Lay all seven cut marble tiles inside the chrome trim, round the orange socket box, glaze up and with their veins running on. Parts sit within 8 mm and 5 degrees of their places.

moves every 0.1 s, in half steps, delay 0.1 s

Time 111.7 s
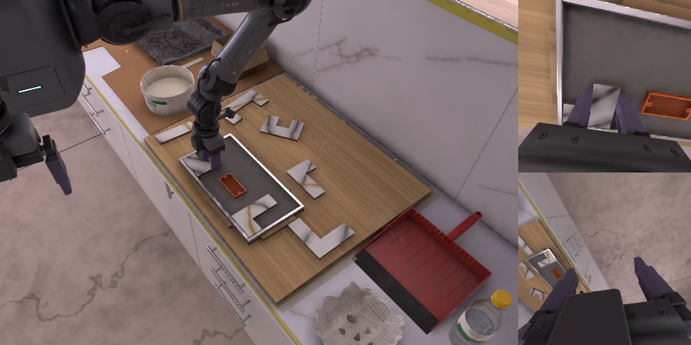C548 R418625352500600500409500460094e345522349 L466734468500600500559500419039e515604473

hold
hold
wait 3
L498482501
L495464506500500500507
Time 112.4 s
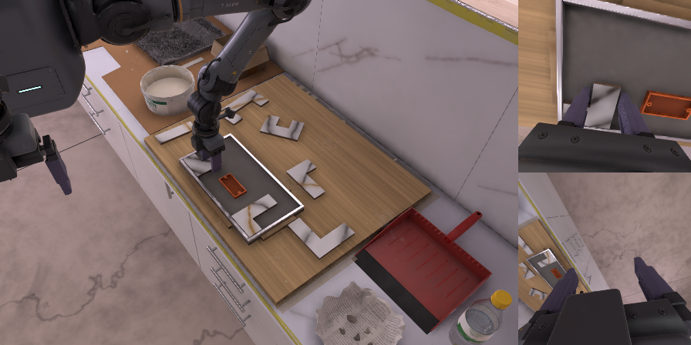C548 R418625352500600500409500460094e345522349 L466734468500600500559500419047e515604473

L473462534
L446468561500502500500
L428480580500504500500
L426492587500504500500
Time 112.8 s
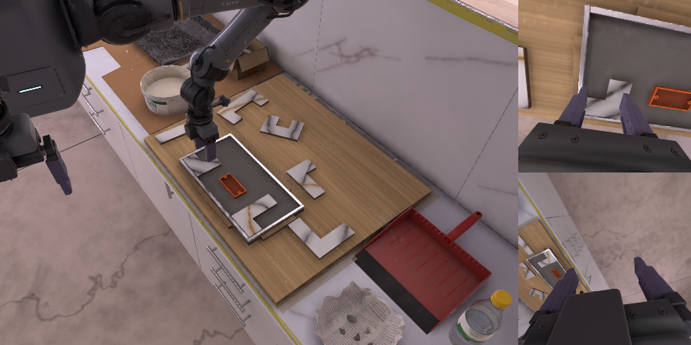C548 R418625352500600500409500460094e345522349 L460727475500600500559500419054e515602474

L424500589500504500500
L426504587500504500500e454580538
L434508578499504498500
L446514561
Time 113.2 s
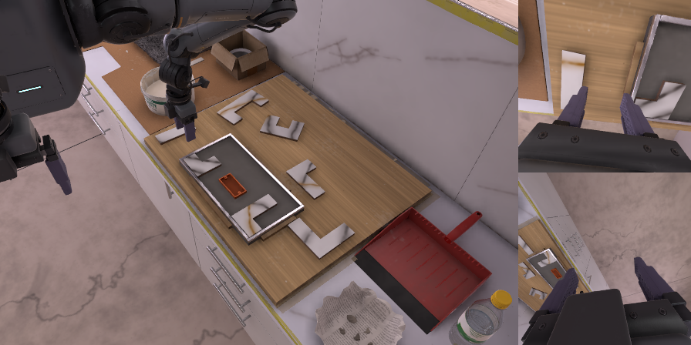C548 R418625352500600500409500460094e345522349 L444726494499600500556500417054e507618482

L465520542502502499500
L483522521
L495514506
hold
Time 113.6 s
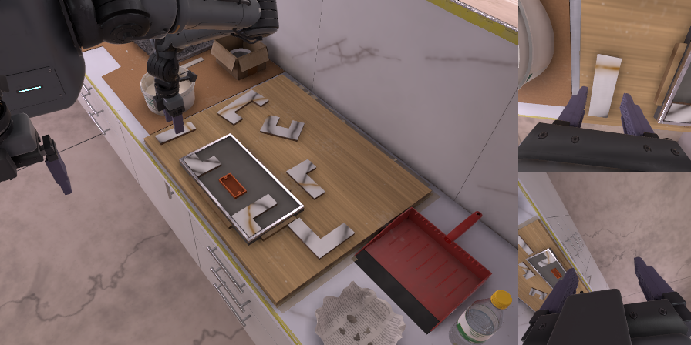C548 R418625352500600500409500460094e345522349 L435730504500600500555499416054e499627487

hold
hold
L500518500
L500534500
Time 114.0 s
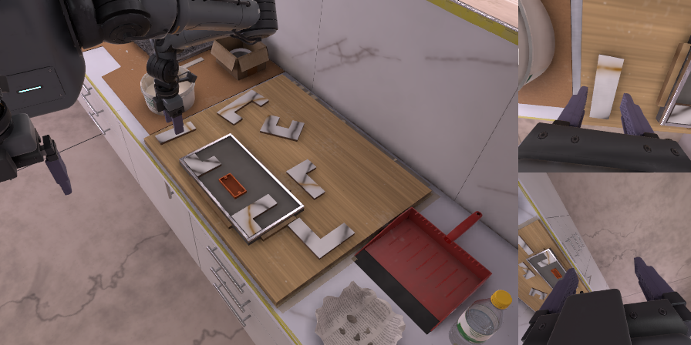C548 R418625352500600500409500460094e345522349 L435731504500600500555500416054e499628487

L499532498
L499518498
L500508500
hold
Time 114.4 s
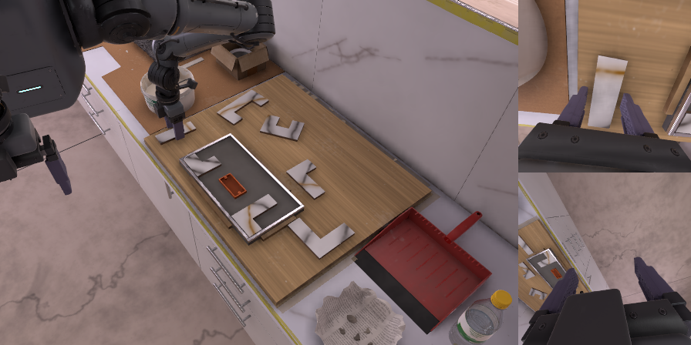C548 R418625352500600500409500460094e345522349 L435737504500600500555500416054e498631487

hold
hold
L500500500500500500475
hold
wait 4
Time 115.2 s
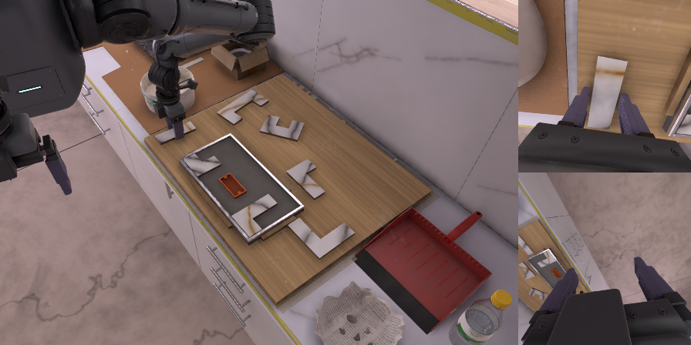C548 R418625352500600500409500460094e345522349 L435737504500600500555500416040e498631487

hold
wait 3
L500482500
L503462498
L521444489
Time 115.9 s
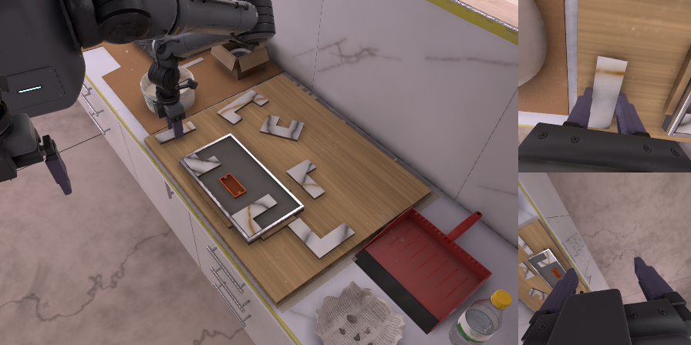C548 R418625352500600500409500460094e345522349 L435736504500600500555500416039e498630487

L543438474498498501500
L570454459498496501500
L587478446500496500500
L595496440500496500500
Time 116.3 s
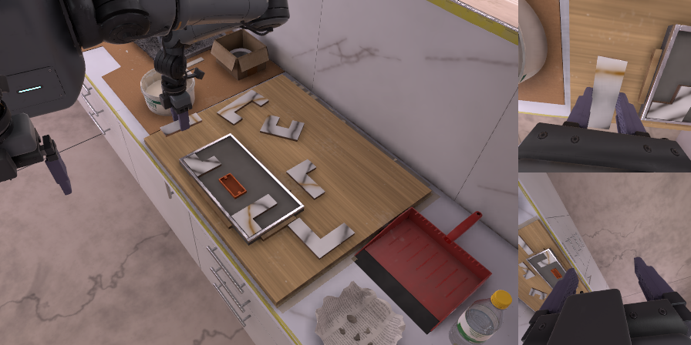C548 R418625352500600500409500460094e345522349 L444724499500600500556500417039e506617483

L593504441500496500500
L582512449501496502500
L567520459500496500500
L540526477
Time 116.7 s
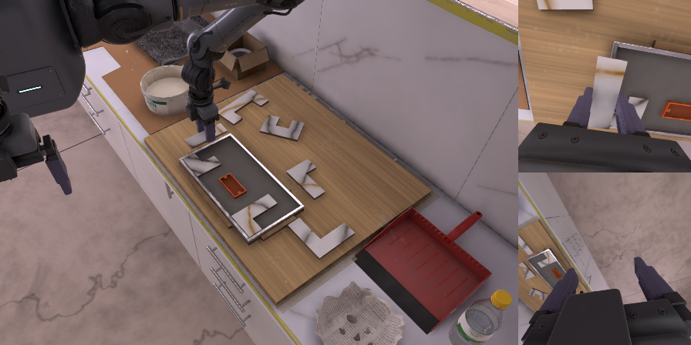C548 R418625352500600500409500460094e345522349 L464725486500600500558500419039e515600474

L514526492
L502516499
hold
L500500500
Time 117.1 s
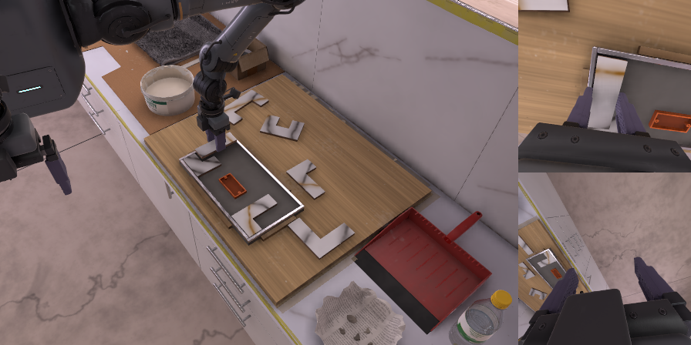C548 R418625352500600500409500460094e345522349 L469730483500600500559500419039e515600473

hold
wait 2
L500504500
L500510500
L500512500
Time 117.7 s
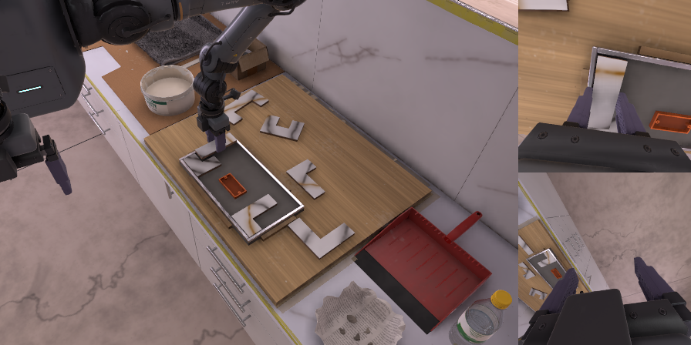C548 R418625352500600500409500460094e345522349 L469731483500600500559500419039e515600474

L500512500
L500508500
L500504500500498503500
hold
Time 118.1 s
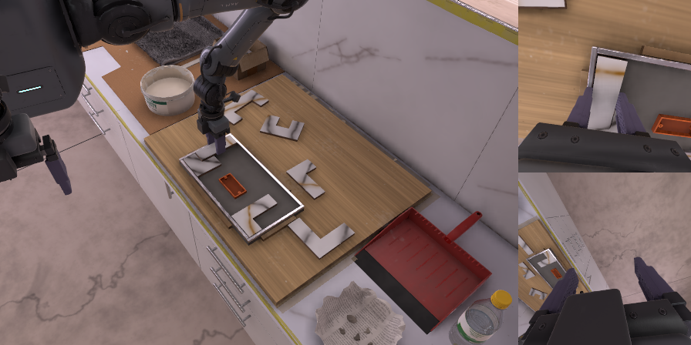C548 R418625352500600500409500460094e345522349 L469733483500600500559500419039e515603474

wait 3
L500500500
hold
hold
L500500500
hold
hold
L500500500500500500510
L500500500500500500508
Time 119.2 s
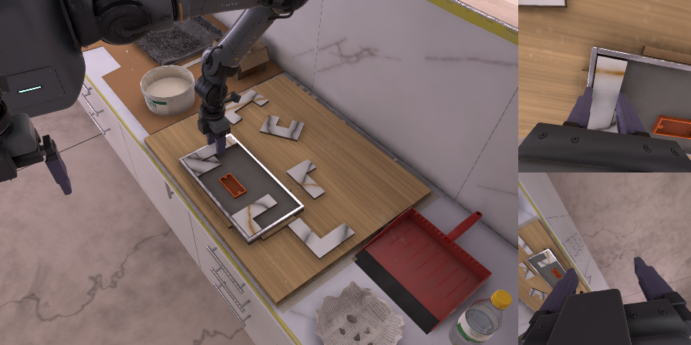C548 R418625352500600500409500460094e345522349 L469733483499600500560500420039e515602474

hold
hold
hold
hold
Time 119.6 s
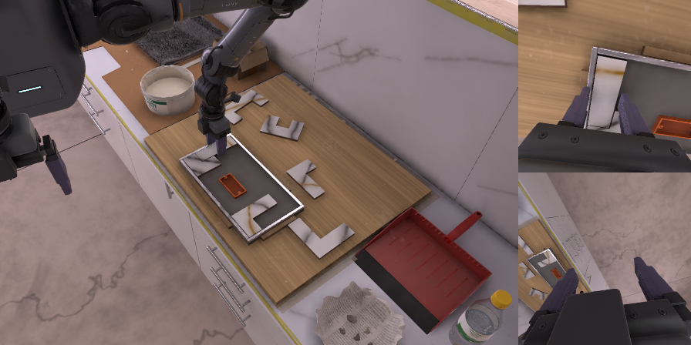C548 R418625352500600500409500460094e345522349 L469733483499600500560500420047e515602474

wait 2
L500484503
L503470513500498500507
L513468546500496500500
L521474577500494500500
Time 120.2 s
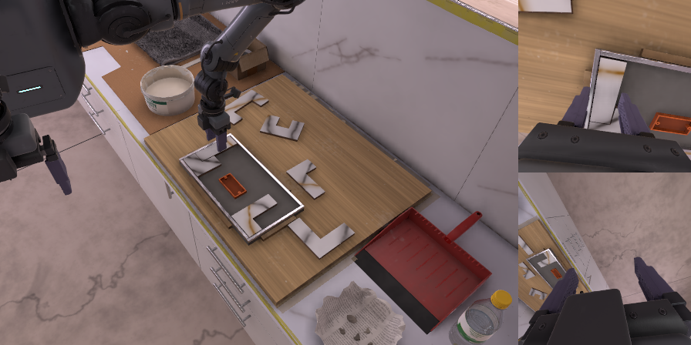C548 R418625352500600500409500460094e345522349 L470729485499600500561500420047e515600473

L526484599500492500500
L528494605500490500500
L527498608500490500500
L527500608500492500500
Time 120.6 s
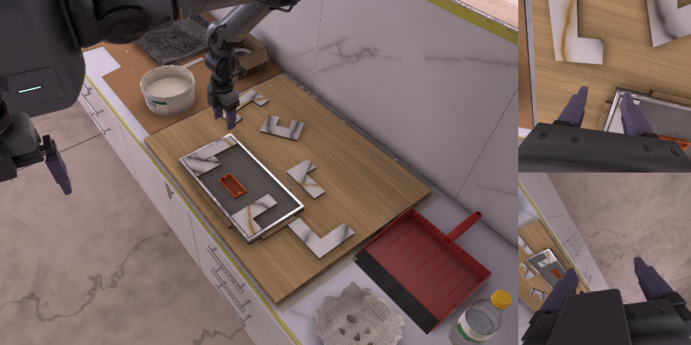C548 R418625352500600500409500460094e345522349 L475726507499600500566500425054e514600475

L529502606500492497500
L528504602500490497500
L522508591500492500500
L519514574500494500500
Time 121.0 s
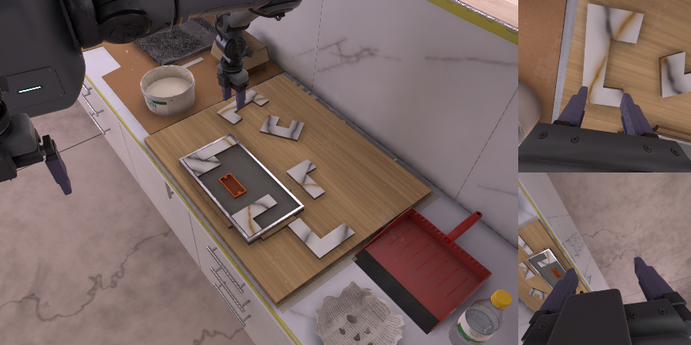C548 R418625352500600500409500460094e345522349 L481727530500600500571500429054e510608480

L513520546
L507522522502498499500
L503514508
hold
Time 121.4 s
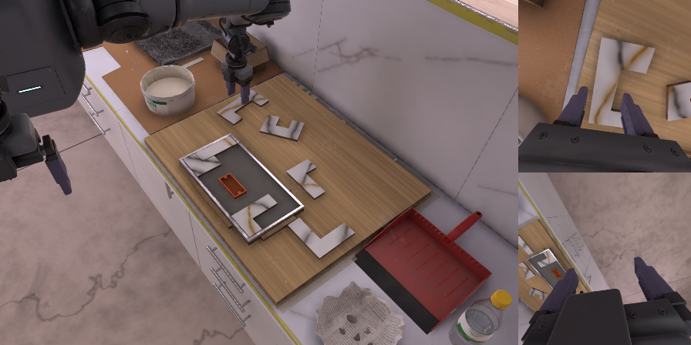C548 R418625352500600500409500460094e345522349 L484731539500600500572500431054e506616485

hold
hold
L500518500
L501534502
L500530500e492524499
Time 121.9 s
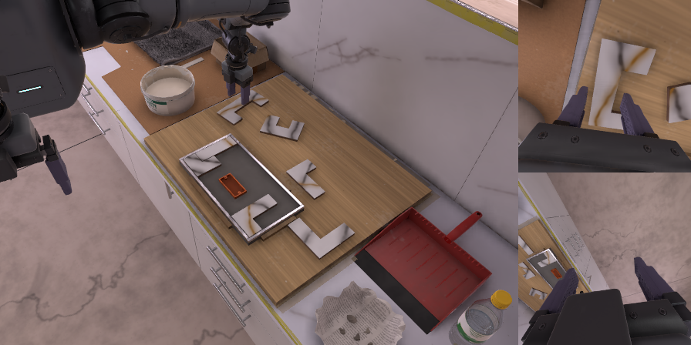C548 R418625352500600500409500460094e345522349 L484732539500600500572500431054e505617485

L500518500
hold
L498502501
hold
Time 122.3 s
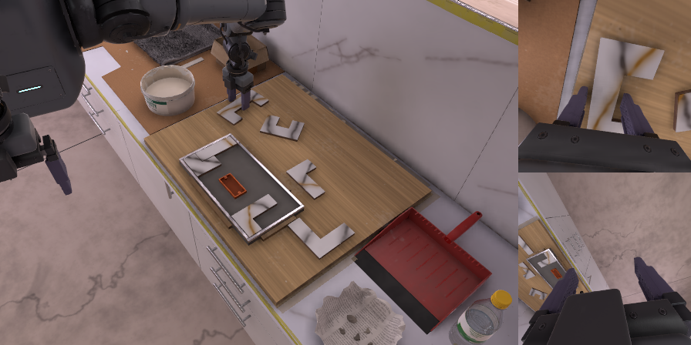C548 R418625352500600500409500460094e345522349 L484737539500600500572500431054e503621485

hold
L500500500500500500475
hold
hold
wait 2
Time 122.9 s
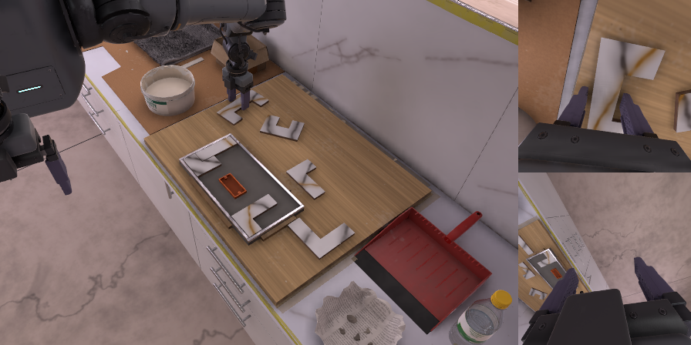C548 R418625352500600500409500460094e345522349 L484737539500600500572500431046e503621485

hold
hold
hold
L500480500
L500458497500502500500
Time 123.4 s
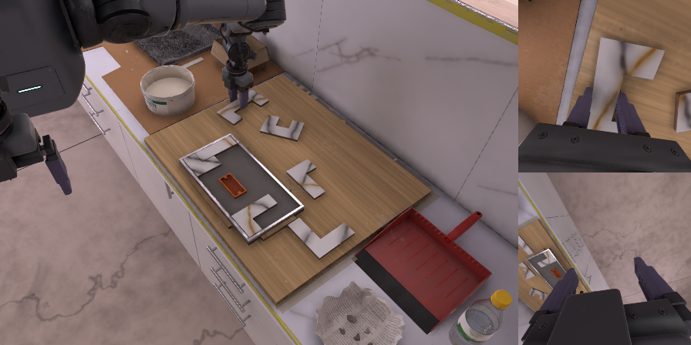C548 R418625352500600500409500460094e345522349 L483737539500600500572500431039e503621485

L505440481500516500500
L507438457500532500500
L510458431500546500500
L512480417498556501500
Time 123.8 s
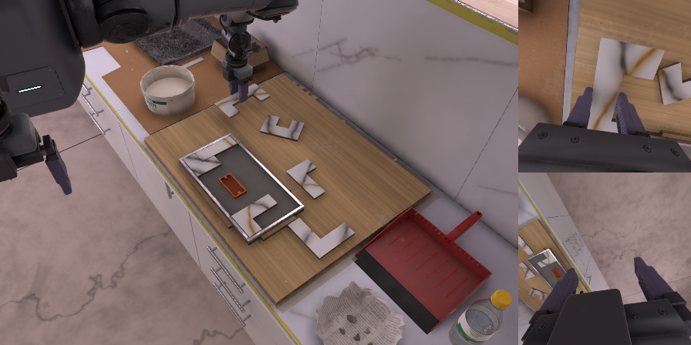C548 R418625352500600500409500460094e345522349 L485725533500600501560500420039e509611481

L512494410498560501500
L511498413500560500500
L511500413500560500500
L511498413498562501500
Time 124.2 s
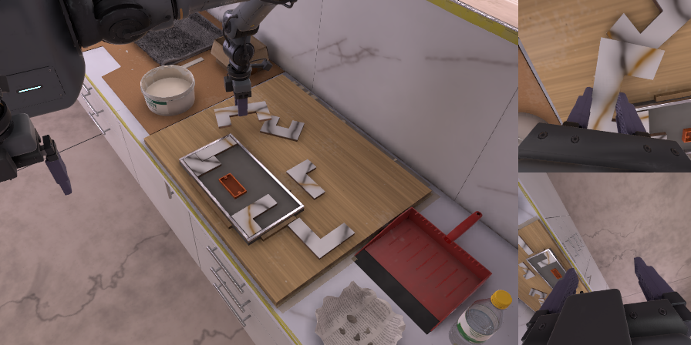C548 R418625352500600500409500460094e345522349 L487724513500600501518500402039e515598475

L513498412498562501500
L511500413500562500500
L511500413500562500500
L511498413498560501500
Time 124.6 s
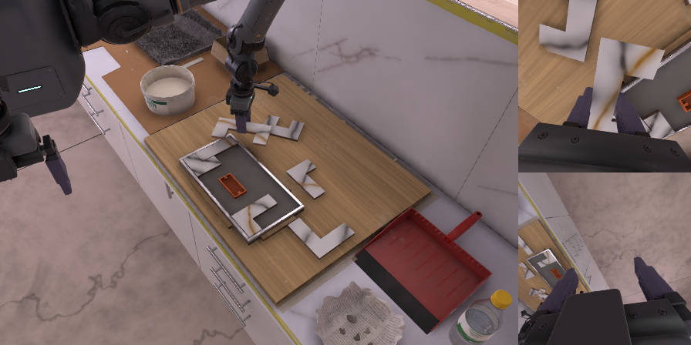C548 R418625352500600500409500460094e345522349 L490724494500600500471500404039e516588470

L513500412498560501500
L513504415500560500500
L509510423500554500500
L508518435498544501500
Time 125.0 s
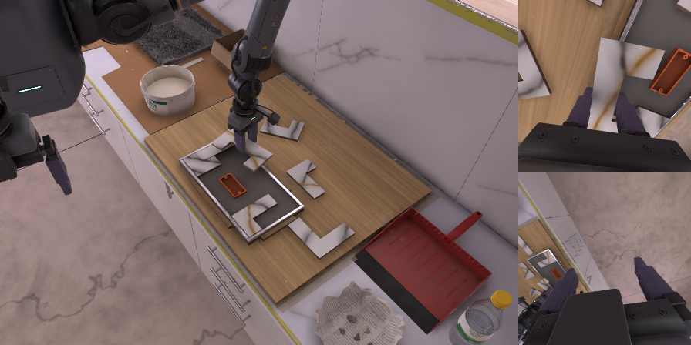C548 R418625352500600500409500460094e345522349 L492724475500600500431500427039e517583468

L505526461498526501500
L503528485499510498500
L499518496
L500504500500500500500
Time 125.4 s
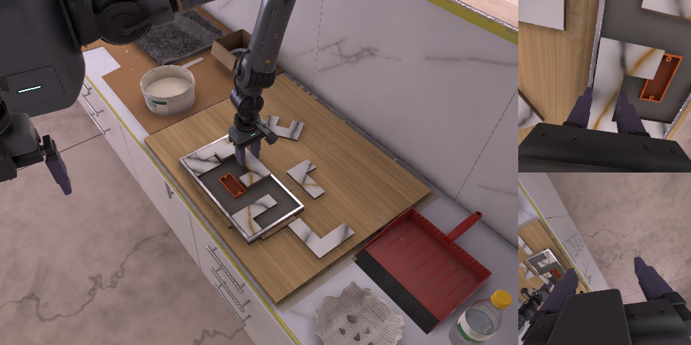C548 R418625352500600500409500460094e345522349 L493730468500600500420500440039e517587468

hold
hold
L500504500
L502510499
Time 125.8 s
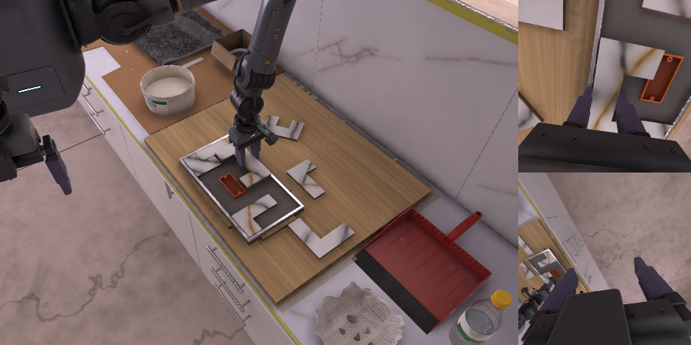C548 R418625352500600500409500460094e345522349 L493730468500600500420500440039e517588468

L502512499
L501510502
L500506503
L498504504
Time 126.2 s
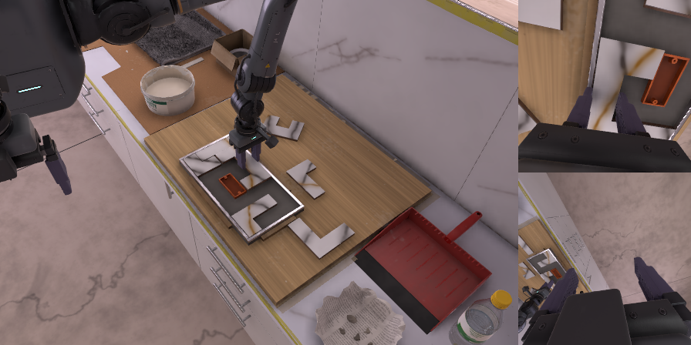C548 R418625352500600500409500460094e345522349 L494733468500600500420500440039e517590469

L498502504
hold
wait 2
L500500500500500500510
L500500500500500500508
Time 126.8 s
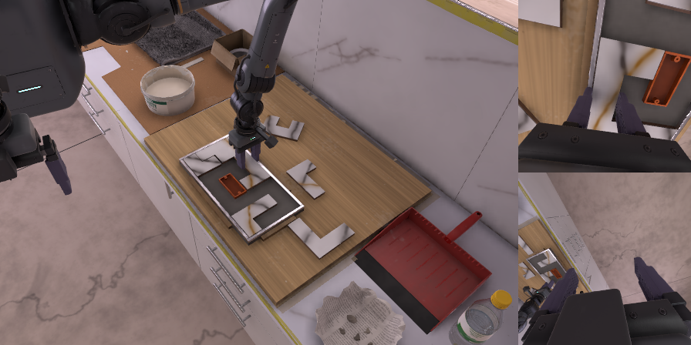C548 R418625352500600500409500460094e345522349 L493733469500600500420500440039e517591469

hold
hold
hold
hold
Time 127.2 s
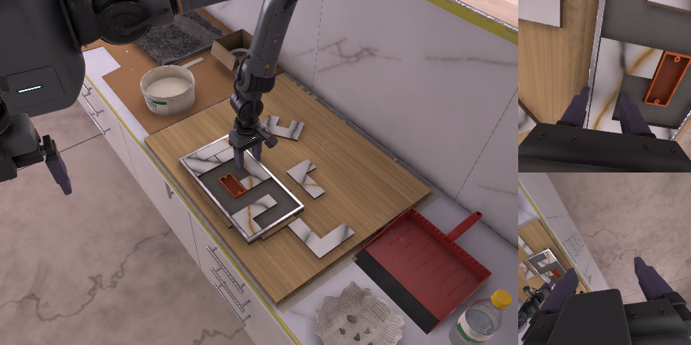C548 R418625352500600500409500460094e345522349 L493733469500600500420500440047e517591469

hold
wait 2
L508480497
L521464491500500500507
L561466478
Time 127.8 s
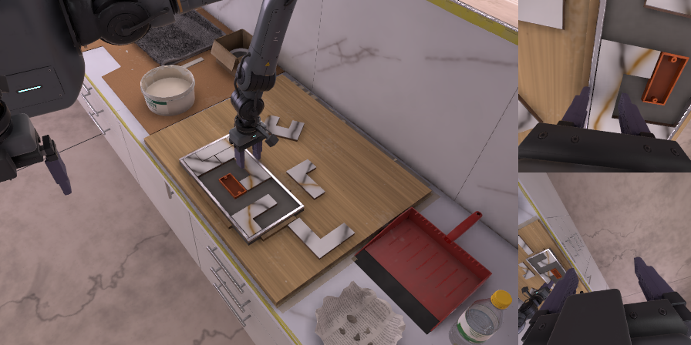C548 R418625352500600500409500460094e345522349 L494730468500600500420500440047e517589469

L596478464
L617488458
L618498457
L611506460
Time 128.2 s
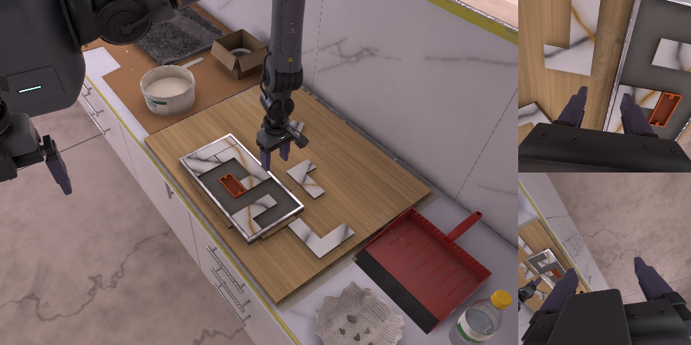C548 R418625352500600500409500460094e345522349 L515726461500600500420500440054e517581467

L596512464
L563520477
L533524487
L512516496
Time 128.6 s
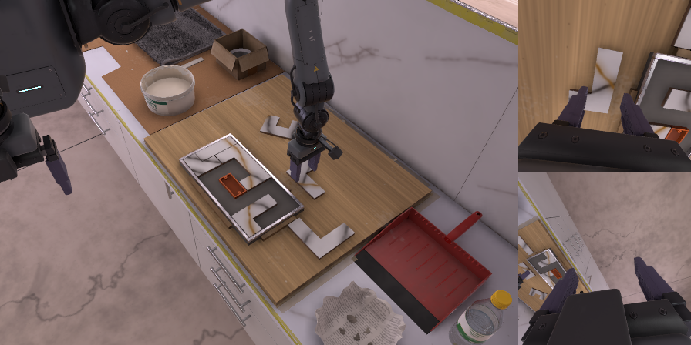C548 R418625352500600500409500460094e345522349 L533729454500600500420499440054e517586467

hold
L500500500
hold
L498504501
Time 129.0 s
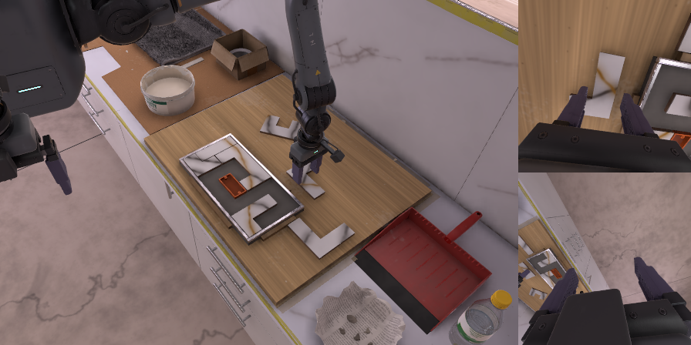C548 R418625352500600500409500460094e345522349 L534731454500600500420500440054e517588467

L500518500
L500532500
L497530500
L500518500
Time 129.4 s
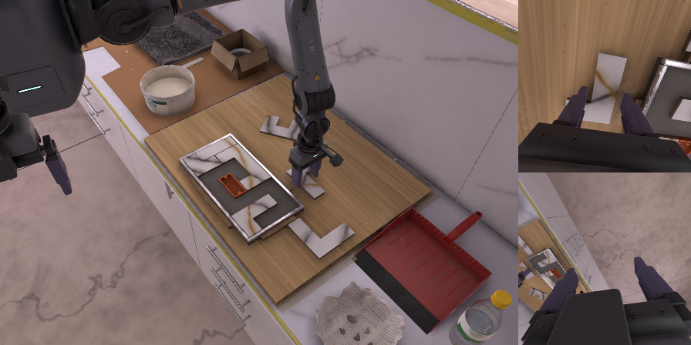C548 R418625352500600500409500460094e345522349 L534735454500600500420500440054e518592468

hold
L500502500
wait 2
L500500500500502500475
hold
